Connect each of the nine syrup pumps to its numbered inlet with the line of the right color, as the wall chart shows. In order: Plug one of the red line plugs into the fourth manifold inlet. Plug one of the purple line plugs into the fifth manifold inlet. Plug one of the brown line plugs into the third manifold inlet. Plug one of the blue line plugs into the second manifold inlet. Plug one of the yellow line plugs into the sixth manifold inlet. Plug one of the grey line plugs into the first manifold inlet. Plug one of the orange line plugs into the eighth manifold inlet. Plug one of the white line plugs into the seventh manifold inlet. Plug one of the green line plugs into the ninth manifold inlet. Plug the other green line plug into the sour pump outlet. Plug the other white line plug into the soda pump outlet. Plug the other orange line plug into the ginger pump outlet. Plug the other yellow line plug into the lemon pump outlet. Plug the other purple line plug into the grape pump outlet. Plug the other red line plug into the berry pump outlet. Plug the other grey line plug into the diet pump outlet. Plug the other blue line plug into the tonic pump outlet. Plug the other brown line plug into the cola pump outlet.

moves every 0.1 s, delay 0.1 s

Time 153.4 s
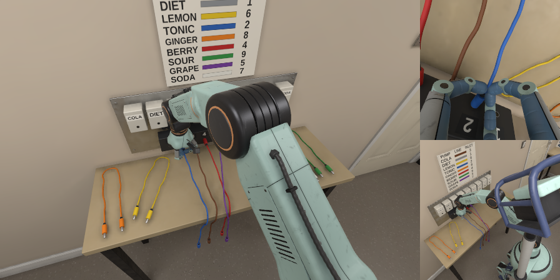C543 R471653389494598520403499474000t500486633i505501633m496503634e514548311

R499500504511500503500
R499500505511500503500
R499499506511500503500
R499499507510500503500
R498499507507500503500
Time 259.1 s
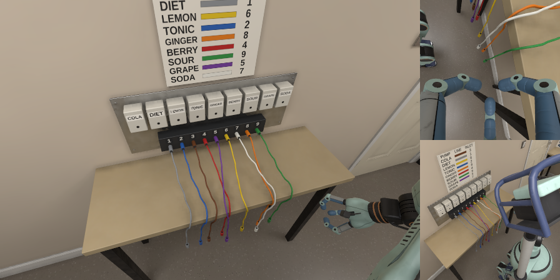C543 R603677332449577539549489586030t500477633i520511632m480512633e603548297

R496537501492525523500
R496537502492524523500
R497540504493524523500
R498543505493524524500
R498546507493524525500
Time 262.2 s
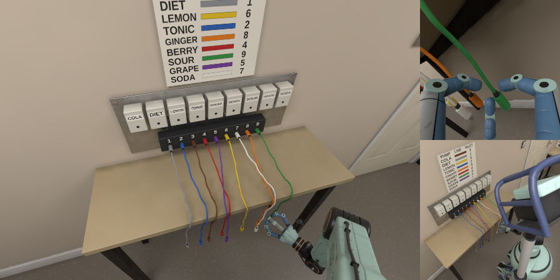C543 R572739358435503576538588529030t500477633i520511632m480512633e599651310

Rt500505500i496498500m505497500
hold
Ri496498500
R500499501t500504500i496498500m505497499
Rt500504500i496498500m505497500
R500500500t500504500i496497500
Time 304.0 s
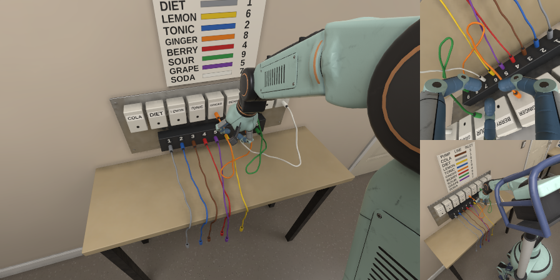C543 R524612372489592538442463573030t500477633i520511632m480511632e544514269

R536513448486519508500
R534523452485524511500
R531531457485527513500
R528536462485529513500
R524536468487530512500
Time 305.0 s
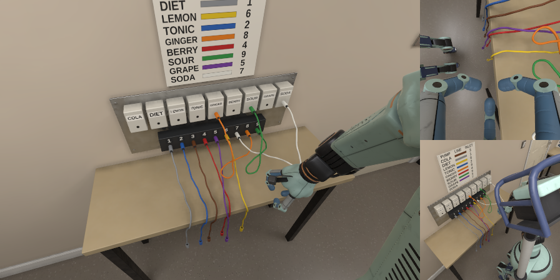C543 R554643330468594515544501590030t500477633i520511632m480511632e552515274

R515533482487530512500
R513536486487530514500
R511537490488528516500
R510541495487527519500
R508545500488525520500
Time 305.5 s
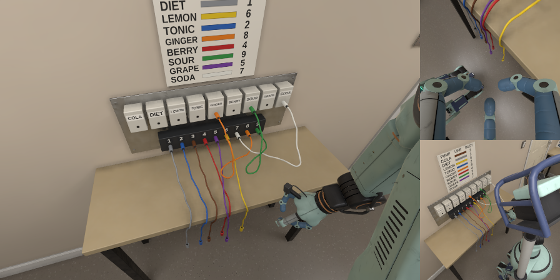C543 R561662322451586515579536549030t500477633i520511632m480511632e572529296

R506551503489523521500
R505557504491523523500
R505560507494521523500
R505564509496520522500
R504564512500517519500
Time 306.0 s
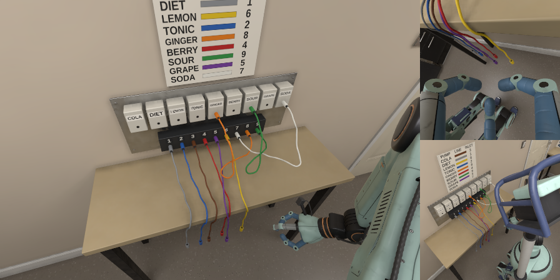C543 R563692324427562528566574507030t500477633i520511632m480511632e602572315

R503565514503514517500
R501566517507511515500
R499564520511507513500
R493560520514503511500
R488556518516501510500
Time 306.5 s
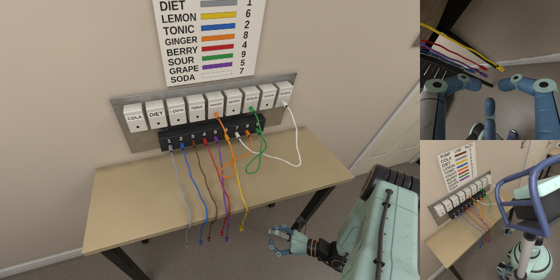C543 R563726333419534547541591505030t500477633i520511632m480511632e608623316

R483550513518499510500
R480541506518497509500
R480529500515497507500
R483519496511498506500
R491508497506499503500
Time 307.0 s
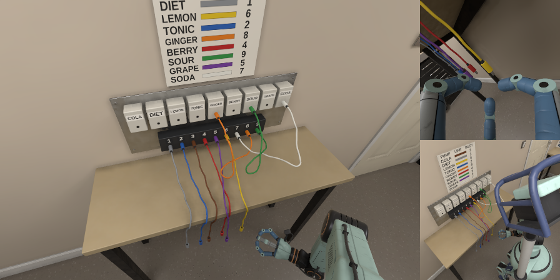C543 R553747337413505549524591534030t500477633i520511632m480511632e595659306

hold
R500500501
hold
R499499501
R496493503
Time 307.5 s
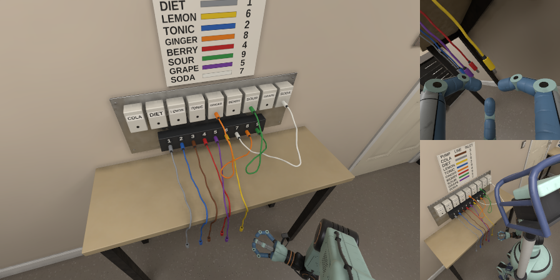C543 R552748337413502549522590537030t500477633i520511632m480511632e594661305

R491485506501500499500
R486479510
R481478513501500499500
R476484515
R473491516501500500500
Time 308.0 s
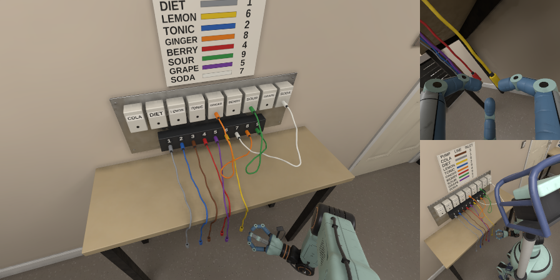C543 R543739342413503549524589538030t500477633i520511632m480511632e590651316

R477495513501500500500
R484498509501500500500
R492499505
hold
R500500500
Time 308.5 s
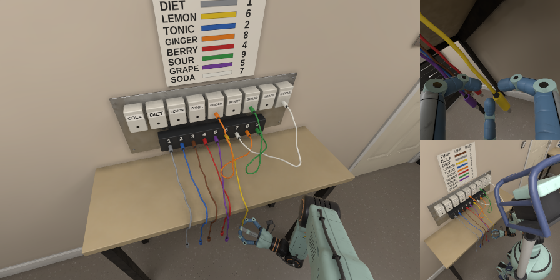C543 R536738347413502549524589539030t500477633i520511632m480511632e583649320

hold
Rt500505500i496498500m504498500
hold
R501500499i496498500m504498500
Rt500504500i496498500m504498500
Ri496498500m504498500
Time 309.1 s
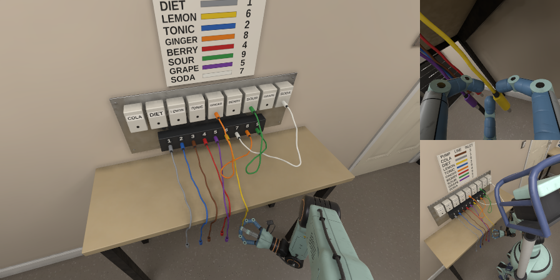C543 R536738347413502549524589539020t500482633i515509633m484509632e583650320

Rt500504500i496497500m504498500
Rt500504500i496497500m504498500
Rt500504500i500500499m499500500
Rt500505500i501501499m499501500
Rt500505499
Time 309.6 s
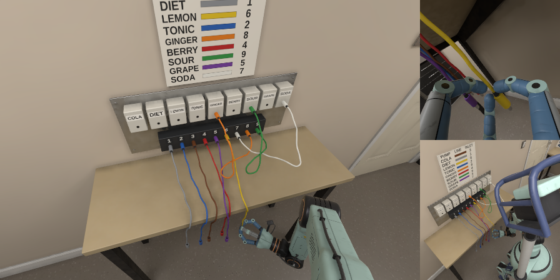C543 R536738347413502549524589539014t500488633i514508633m486508633e583650320

Rt500505500
Rt500505500
Rt500505500
Rt500506500
R500499500t500506499
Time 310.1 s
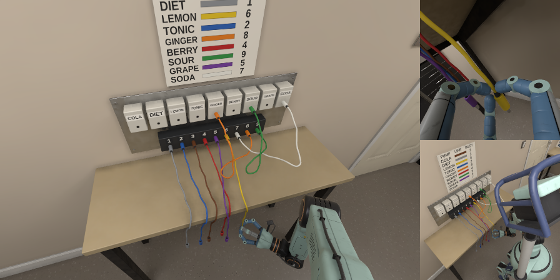C543 R536738347413502549524589539010t500495634i515509633m486508633e583649320

R501496499t500504497i494496497m506497497
R504492498t500511490i484490488m516491488
R507487496t500517484i476485479m524486479
R509484495t500518483i476484477m522488479
R506488497m521488480
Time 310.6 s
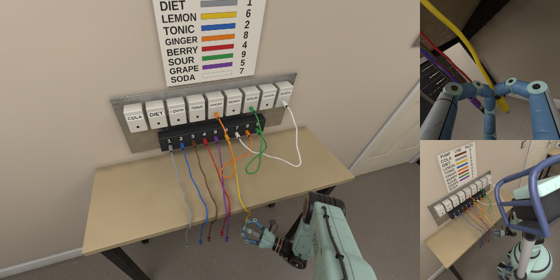C543 R539733345413503549525589539001t500499631i511509631m491505630e587644321

Ri478484479
Rt500514488i481486484m517490484
Rt500511492i485488489m513493489
R502499499t500508494i490491493m509495493
R512494494498500498500
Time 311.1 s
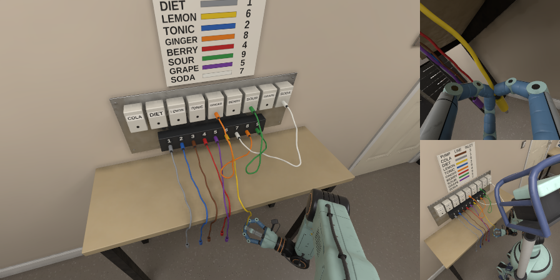C543 R539731345413502549524589539001t500498632i511509631m491504631e588643322

R524487488495500496500i489491492
R534478483490501493500t500510493i488490491m511494492
R538469477486502490500t500512491i485489488m513493489
R532462472483502489500t500514488i483487485m516492486
R525457469481502488500t500515487i480486483m518490484
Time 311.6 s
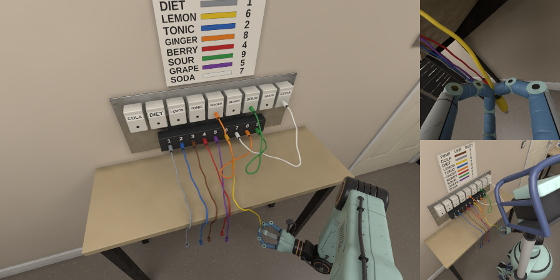C543 R556719334417525550539590519001t500499632i511509632m491505631e606617319

R516452470482499487500t500517485i478485480m520489481
R508448474485495486500t500518483i477484477m522488478
R504444479490490484500
R501443485495485481500t500518483
R499442489499481478500
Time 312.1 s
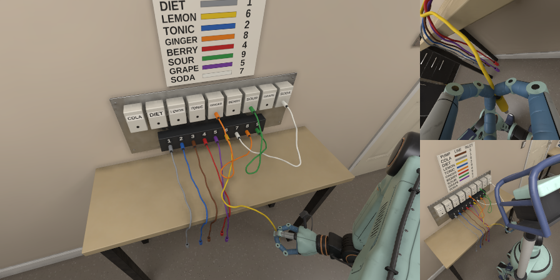C543 R561691321426558533563577505000t500499632i510509631m492505631e604568313

R498442492502479476500
R497445495505477475500
R495450498507475476500
R491455503509473479500
R487461506510472483500
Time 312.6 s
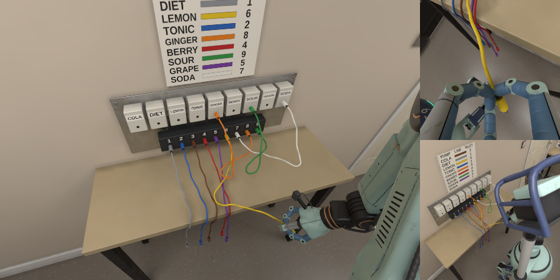C543 R560663318449585513580541544000t500499631i510510631m492505631e570527294

R483466510511471485500
R480468513511469488500t500517485i479484480m520488480
R476470515510467490500t500514488i483486485m516491485
R474472516509468491500t500510492i487488490m512493490
R471473516508468492500t500509493i489490492m510494492
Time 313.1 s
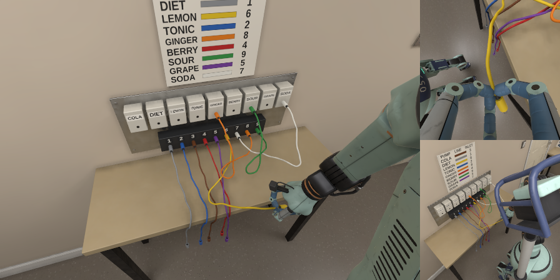C543 R548646325465594506547512588000t500499632i510510631m491505631e551516276

R470473516507467493500t500509493
R468473517507466493500
R467474517507467492500i489489491
R465472517508468492500t500510492i488489490m511494491
R463470519508468492500t500512490i486488488m514493488
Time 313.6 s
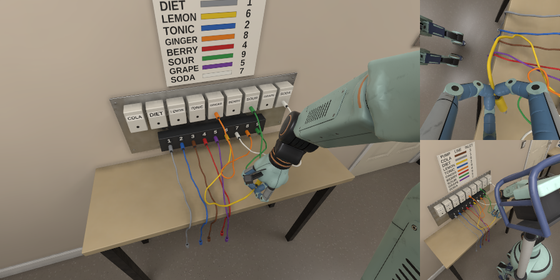C543 R531631334479598501487496599001t500499632i510510632m491504631e545513267

R461469522509469491500t500514488i483486485m516492486
R459471523509472491500t500516486i481485482m518490483
R456473525509474492500t500517484i480484480m520489480
R454479527508477493500t500519483i478483478m522488478
R452489530506482495500t500519482i478483477m522488477
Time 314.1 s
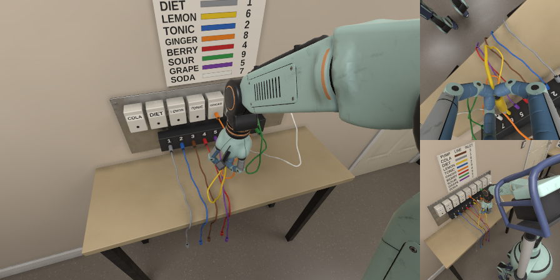C543 R507616348494599510438488577000t500499632i509510631m491504631e541514270

R452499530504486497500
R453505532504488498500
R454508534503490498500
R460510540502495499500
R468511545
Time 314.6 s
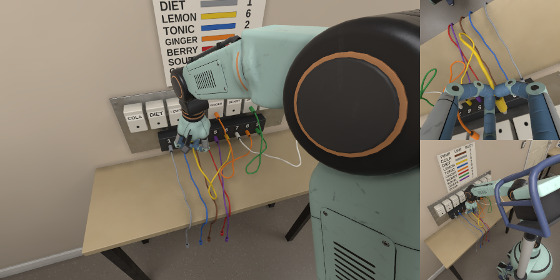C543 R483618366497599514423489563000t500499632i509510631m491504631e527524288

R480511540501501501500
R491509530501502501500i479483478m523488477
R497504517
Rt500517484i480484480m521489479
Rt500514488i484486486m518491485
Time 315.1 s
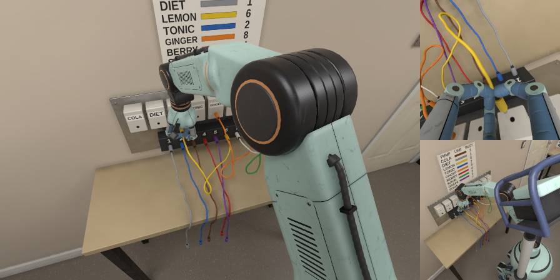C543 R477622380497599515424488564000t500500632i508509631m491504631e521533299

Rt500510492i489489491m513493490
Rt500509493i491490492m511495492
Ri490490492
R500500501
R497498505501498501500
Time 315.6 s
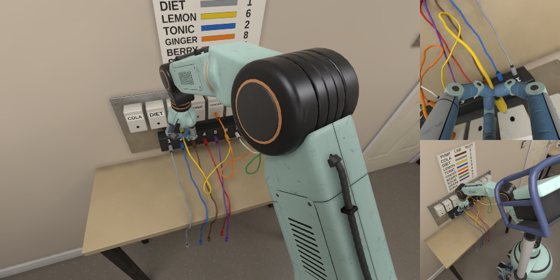C543 R477622380497599515424488564000t500499633i508509632m491504632e521533299

R494496509501496501500
R495497511m512495491
R497500511
R498502509
R499502507
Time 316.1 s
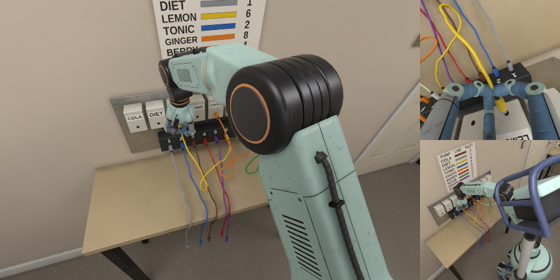C543 R475621385495599516422487561000t500499633i508509632m491504632e520536302

R500501506
R499501505
R499500504
R499499504
R499498504503500501500t500510492
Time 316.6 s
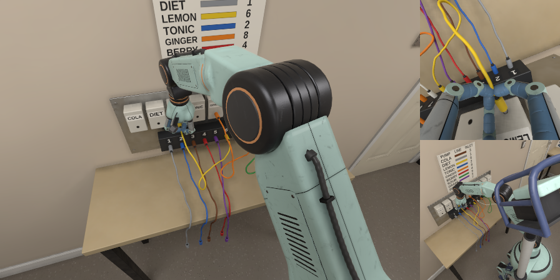C543 R475621388495599516422487561000t500499633i508509632m491504632e519538304

R499497503506500502500t500512490i487488488m514493488
Rt500514488i485487486m517492486
Rt500516486i483486483m519491483
Rt500517485i481485481m521490481
Rt500519483i479484478m523489478
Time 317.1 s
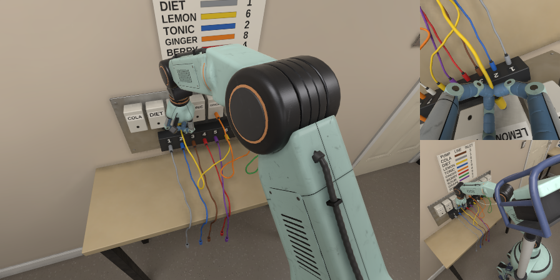C543 R474620388494598521422482560000t500499633i508509631m491503632e520536302

R499500502502500501500t500519482i478483477m523488477
R499501504507500502500
R499501505512500503500
R499500505514500504500
R498500506514500505500
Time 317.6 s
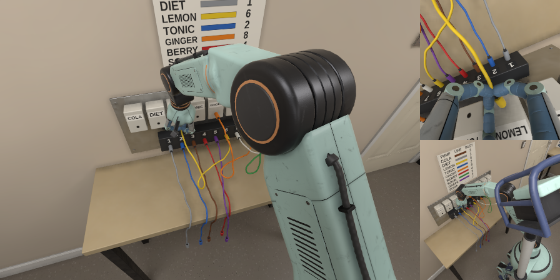C543 R474621390490593535423471556000t500500631i508508631m492501631e522532298

R498500507510500503500m522490477
R498499507
R498499508t500517486i480485481m520493480
R498499509t500515488i483486484m518494483
Ri483487485m517494484
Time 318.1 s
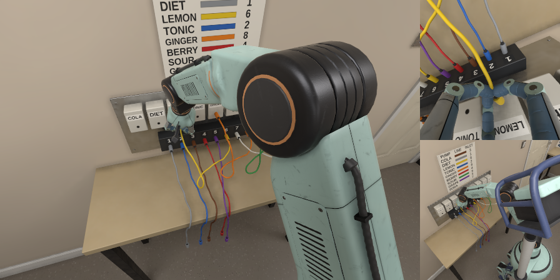C543 R473621391488590542423465553000t500500631i508508631m493500631e522531296

hold
Rt500512491i486488488m514496487
Rt500510493i489490491m511498490
Rt500508494i491491493m509498492
R500499502t500501497i495494496m504501495
R501499499t500488500i505499499m495506498
R502500499t500482500i511503501m490510500
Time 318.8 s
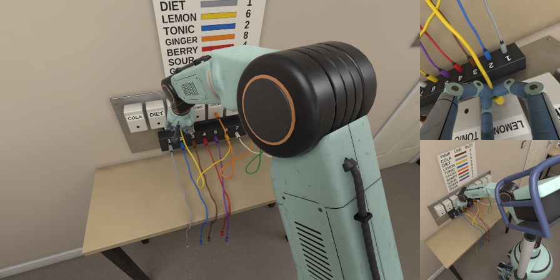C543 R473621391488590543423464553002t500496632i509507631m488500631e523530295

R502499498t500480501i511504501m491510501
R502494494t500486501i510504501m494508502
R502490490t500494500i505502500
R506490480500498499500t500499500i501501500
R511491468500497498500
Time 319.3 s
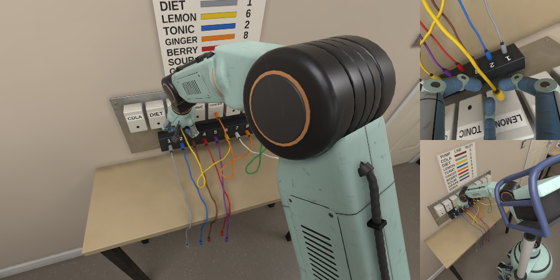C543 R475617386488590543423464552031t500477632i521512632m481511632e525527291

R521490457498498499500
R531491452496501500500
R541493453493507502500
R547496457491512503500
R549500459489516505500
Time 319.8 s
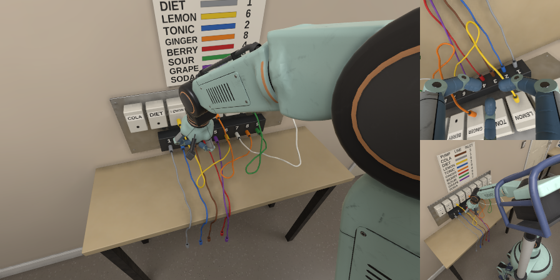C543 R493613362488592537428467561030t500477633i520512632m481511632e538515271

R547505460488518506500
R548514462486521507500
R547522464484524508500
R545529468484527509500
R543532471484529509500
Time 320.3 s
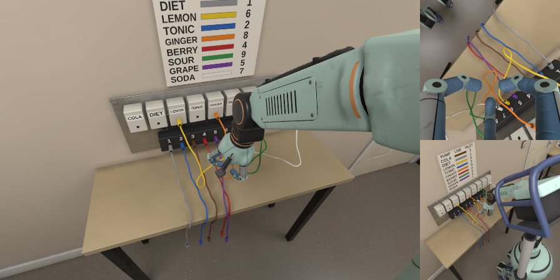C543 R518622341485597518464477590030t500477633i520512632m481512632e545512260

R539533474485530509500
R536532477486530509500
R533529479487530508500
R531528480488531508500
R530528481489532509500
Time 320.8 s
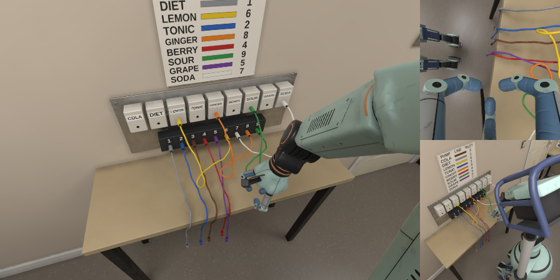C543 R538639328473596505523501597030t500477633i520512632m481512632e547513268

R527527483489531508500
R524528484488530509500
R521528486488530510500
R520530489488530511500
R518533492487529512500
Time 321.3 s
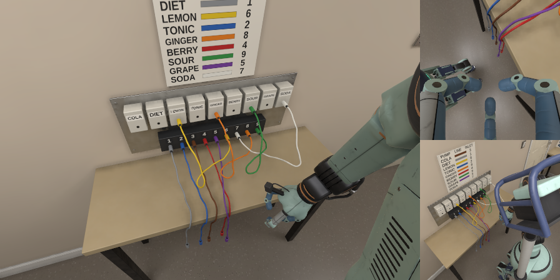C543 R550655320457590505569529567030t500477633i520512632m481512632e557520285

R514538496487527515500
R511542500488525518500
R508550502488523520500
R505558504489521522500
R501562506492519522500
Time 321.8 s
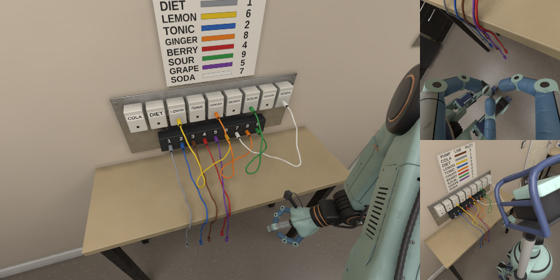C543 R555680320431572510572566521030t500477633i520512632m481512632e585549312

R499564507496516520500
R498563508500513518500
R496565510502512517500
R493562512506508515500
R489563514510505514500
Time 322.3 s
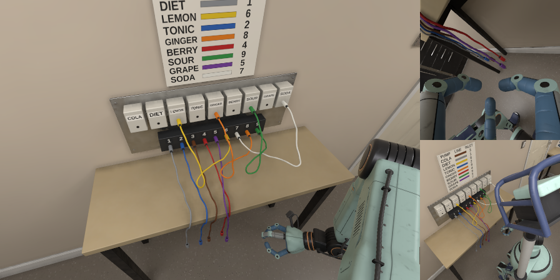C543 R552714325414544527547588507030t500477633i520512632m481512632e603601322

R484562514514503513500
R480558512516501512500
R475553506517499513500
R473545500517497513500
R475534494513497511500
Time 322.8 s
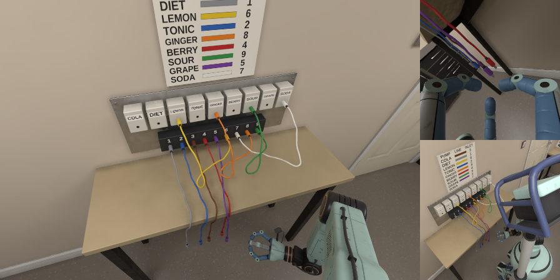C543 R541743329407511534522592532030t500477633i520512632m481512632e592650315

R481520492509499508500
R489510495505500504500
hold
hold
R500500500
R499499500
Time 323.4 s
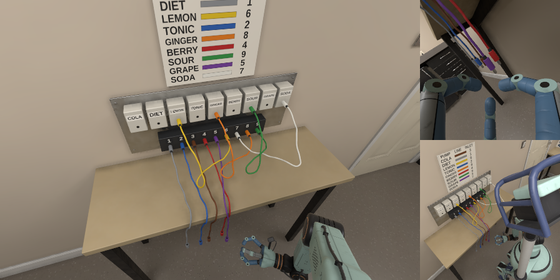C543 R536749327406501533515590540030t500477633i520512632m481512632e587661310

R495492502
R490485505
R484480508501499500500
R479478510
R473484511
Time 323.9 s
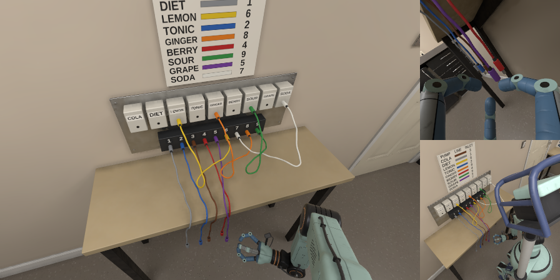C543 R529740330406501533515590541030t500477633i520512632m481512632e582653318

R470491511501500500500
R474495509
R482498506
R491499503500500500500
hold
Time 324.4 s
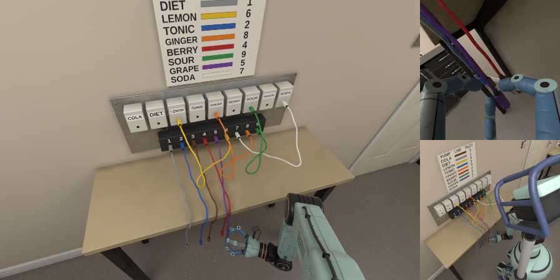C543 R517738334406501533516590542030t500477633i520512632m481512632e572650324

hold
hold
R500501501t500506500i496498500m504497500
hold
Ri496498500
Rt500503500i496497500m504498500
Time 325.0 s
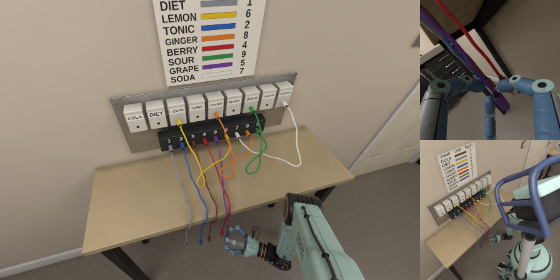C543 R517738335406501533516590542021t500483633i517510632m484509632e572651324

Rt500503500i496497500m504498500
Rt500503500i496497500m504498500
Rt500504500i496498500m504498500
Rt500504500i501501500m499500500
Rt500505500
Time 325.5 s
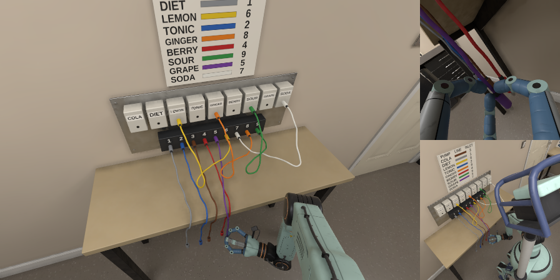C543 R517738335406501533516590542012t500487633i513508633m488506633e572651324

Rt500505500
Rt500505500
Rt500505500
Rt500505500
R501500500t500506500
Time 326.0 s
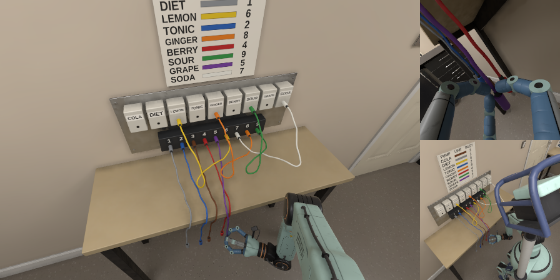C543 R517738335406501533516590542010t500494633i515509633m486507633e572650324

R502497500t500504499
R504492499t500508494i489493493m511494493
R508486497t500514487i479487484m520489484
R510484496t500518482i475484476m525486477
R506489498t500516485i479486480m520489482
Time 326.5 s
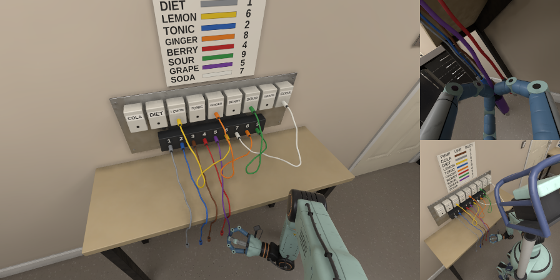C543 R520733334406502533516590541001t500499631i511509631m491505630e575646325

R502496499t500516486i479486481m520489482
R500499500m520489481
hold
Rt500516485i478485480m521489480
Rt500517485
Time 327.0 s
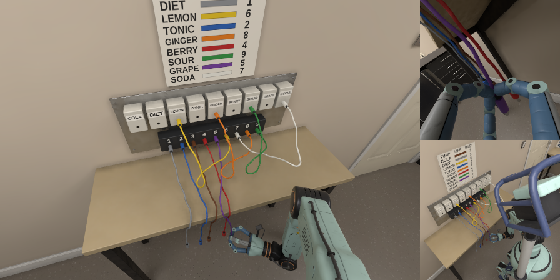C543 R521732333406501533516590542000t500499631i511509631m492504630e576645326

Ri477485479m521488479
hold
Ri477484479
hold
hold
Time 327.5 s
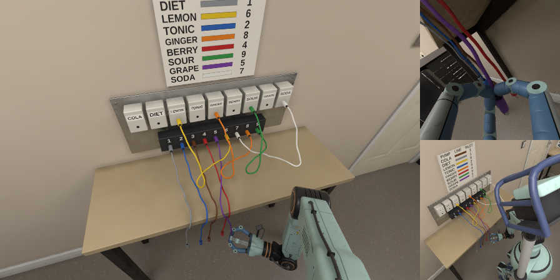C543 R521732333406501533516590542000t500500631i511509631m492505631e576645326

Rt500517484
Rm522488478
hold
hold
hold
hold
